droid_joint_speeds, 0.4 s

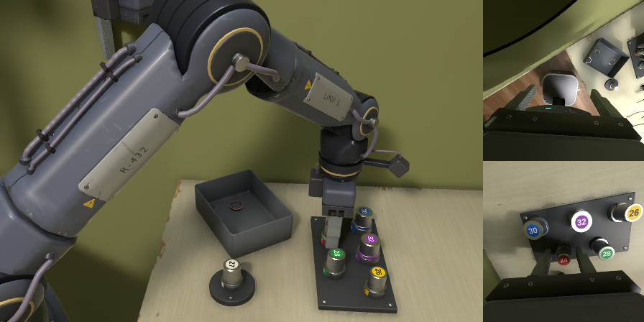R joints 10 43 -8 77 -17 56 53, 545 -359 36, 0 0 -100, -87 -50 0, 48. L joints -38 33 -1 72 -15 87 40, 446 -11 286, 0 0 -100, 0 -100 0, 110. Torso joints 469. Camera -46 -632 586, 66 52 -54, 62 -78 0

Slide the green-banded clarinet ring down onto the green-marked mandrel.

[0.00, -0.01, 0.00, 0.01, 0.00, 0.00, 0.00, 1.00, 0.00, 0.00, 0.00, 0.00, 0.00, 0.00, 0.00, 0.00, 0.000]
